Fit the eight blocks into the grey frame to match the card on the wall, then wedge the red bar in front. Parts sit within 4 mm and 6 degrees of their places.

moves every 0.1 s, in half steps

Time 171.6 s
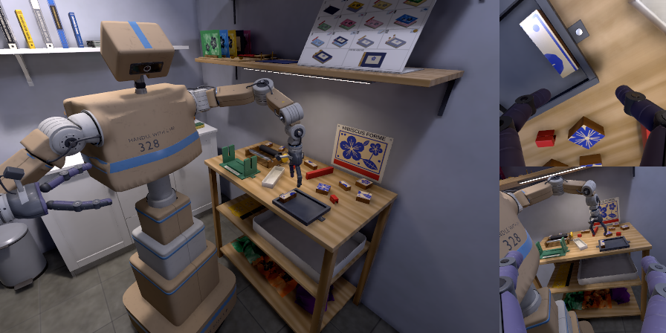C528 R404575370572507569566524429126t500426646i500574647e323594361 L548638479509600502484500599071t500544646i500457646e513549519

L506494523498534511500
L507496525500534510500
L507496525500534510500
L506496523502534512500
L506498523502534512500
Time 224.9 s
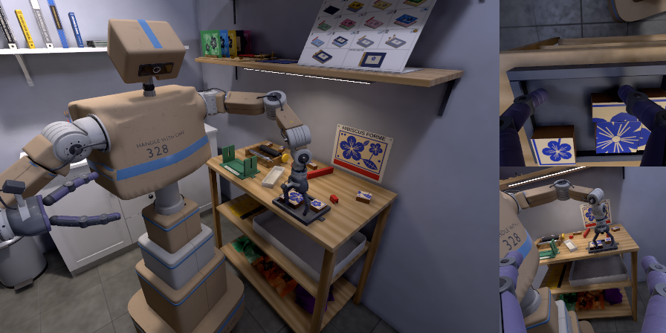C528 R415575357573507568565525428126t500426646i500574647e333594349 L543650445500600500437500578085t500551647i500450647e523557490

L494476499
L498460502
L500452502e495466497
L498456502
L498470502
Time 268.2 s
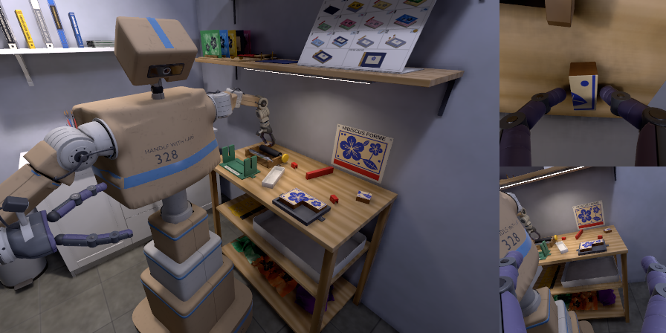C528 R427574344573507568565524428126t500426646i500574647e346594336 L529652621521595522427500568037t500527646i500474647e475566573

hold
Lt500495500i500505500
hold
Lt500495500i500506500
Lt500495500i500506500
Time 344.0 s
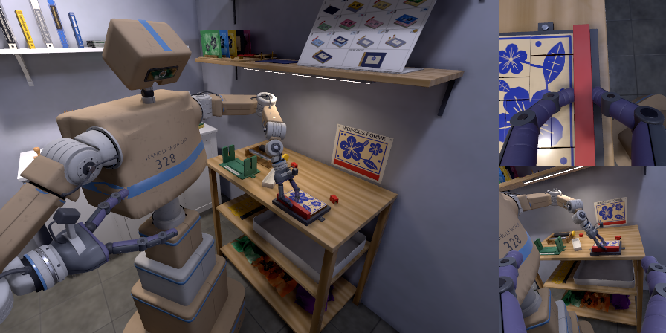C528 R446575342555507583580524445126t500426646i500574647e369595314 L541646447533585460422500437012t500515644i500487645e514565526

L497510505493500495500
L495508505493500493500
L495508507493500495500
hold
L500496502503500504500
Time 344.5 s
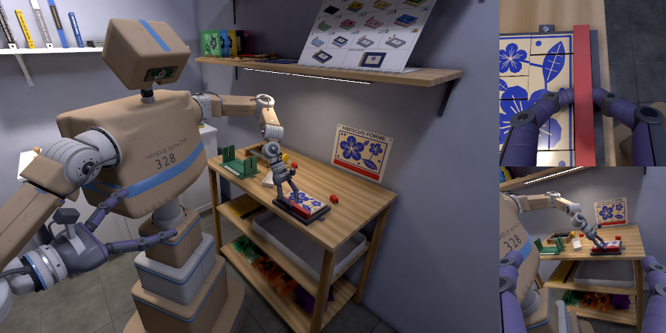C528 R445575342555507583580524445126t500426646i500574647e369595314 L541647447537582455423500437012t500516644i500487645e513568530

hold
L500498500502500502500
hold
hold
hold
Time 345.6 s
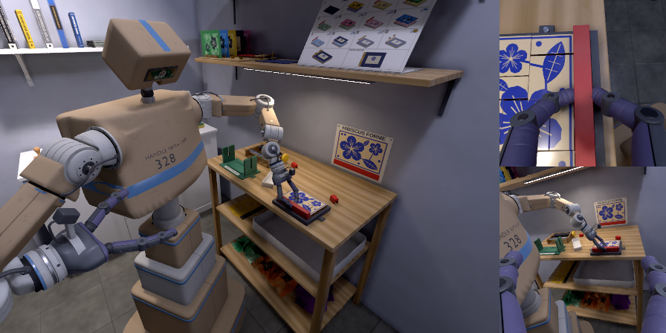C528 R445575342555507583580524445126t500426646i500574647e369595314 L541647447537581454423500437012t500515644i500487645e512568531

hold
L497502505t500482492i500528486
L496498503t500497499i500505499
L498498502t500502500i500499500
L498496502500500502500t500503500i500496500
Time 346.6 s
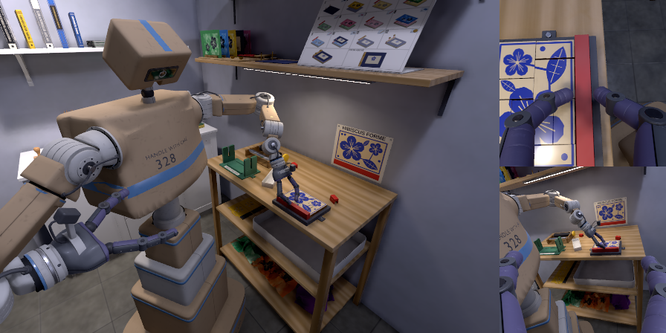C528 R446575342555507583580524445126t500426646i500574647e369595314 L540643447536581455422500437022t500520645i500482646e513564532

L486410503i500497501
L456428502t500502501i500498501
L429454501
L427478501500500500500i500499500
L443492500
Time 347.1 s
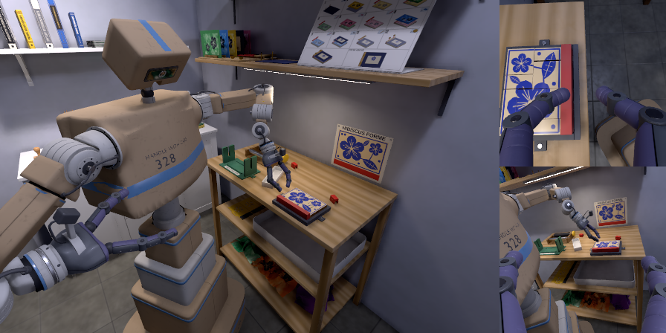C528 R445575342555507583580524445126t500426646i500574647e369595314 L530626447537581455422500437028t500523646i500478647e513555531

L468498502e505486485
L488498502500500500500e504492491
L496498503e502500498
Le500502500
hold
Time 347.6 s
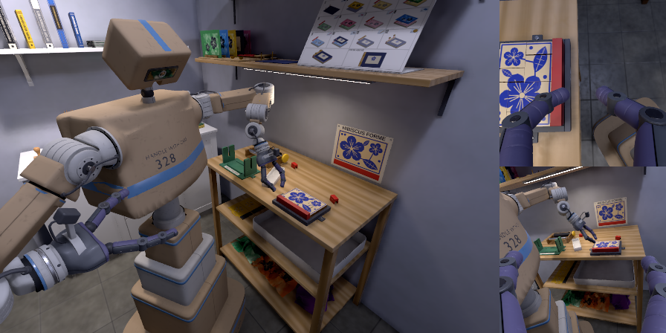C528 R446575342555507583580524445126t500426646i500574647e369595314 L524626447537581455423500437028t500523646i500478646e513554529

hold
hold
hold
hold
hold
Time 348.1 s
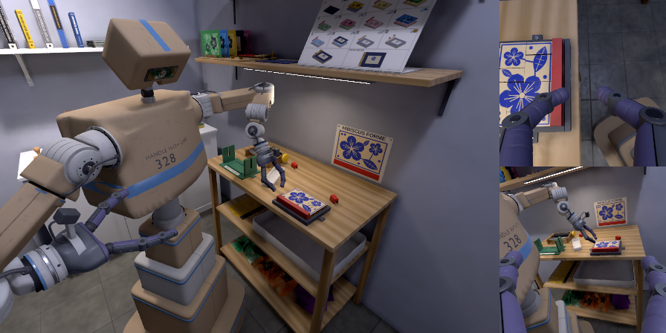C528 R446575342555507583580525445126t500426646i500574647e369595314 L524626447537581455423500437028t500523646i500478646e513554529

hold
hold
hold
hold
hold
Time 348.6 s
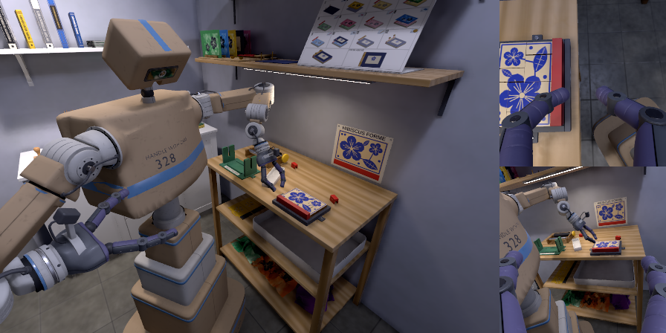C528 R446575342555507583580525445126t500426646i500574647e369595314 L524626447537581455423500437028t500523646i500478646e513554529

done
